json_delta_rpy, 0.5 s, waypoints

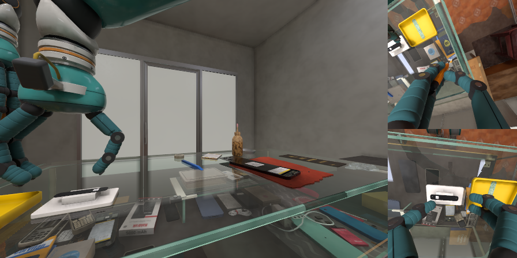R 436 65 51, 1 3 -100, -9 100 3, 60, tips 0 -39 138, 12 38 139, -12 38 139. L 576 232 144, -6 -5 -100, 50 86 -7, 0, tips 0 -7 137, 12 -22 156, -12 -15 155. Base. Head -22 0. Camera 192 -34 113, 92 -38 0, -38 -92 0

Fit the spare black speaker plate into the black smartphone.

{"right": {"position": {"x": -0.2, "y": -22.2, "z": -1.9}, "rotation": {"roll": -0.9, "pitch": -0.1, "yaw": 1.6}, "grip": 0.48, "thumb": {"thumb_x": 0.0, "thumb_y": -0.3, "thumb_z": -0.7}, "index": {"index_x": 0.0, "index_y": 0.3, "index_z": 0.0}, "middle": {"middle_x": 0.0, "middle_y": 0.2, "middle_z": 0.3}}, "left": {"position": {"x": -0.1, "y": -0.2, "z": -0.9}, "rotation": {"roll": 0.0, "pitch": 0.1, "yaw": 0.0}, "thumb": {"thumb_x": 0.0, "thumb_y": -1.6, "thumb_z": -0.8}, "index": {"index_x": 0.0, "index_y": 4.5, "index_z": -1.2}, "middle": {"middle_x": 0.0, "middle_y": 0.9, "middle_z": 0.1}}, "base": {"forward": 0.0, "left": 0.1, "turn_left": 0.0}}
